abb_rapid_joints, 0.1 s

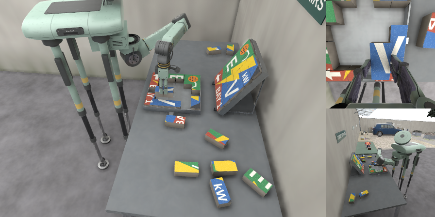R joints -20 110 66 135 59 91 -104, 399 -247 108, 0 0 -100, -26 -97 0, 51. Torso joints 570. Base. Camera 287 -1160 858, 8 70 -71, 99 -13 -2
MoveAbsJ [-19.7,110.4,66.4,134.6,59.4,91.3,-104.4], vmax, fine, tool0;
g_MoveTo 50.6;
Set_torso [570.2];
Set_base [0.0,0.0,0.0];

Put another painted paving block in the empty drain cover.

MoveAbsJ [-19.6,110.3,66.8,134.8,59.8,91.0,-104.5], vmax, fine, tool0;
g_MoveTo 42.7;
Set_base [-0.1,-0.1,0.0];
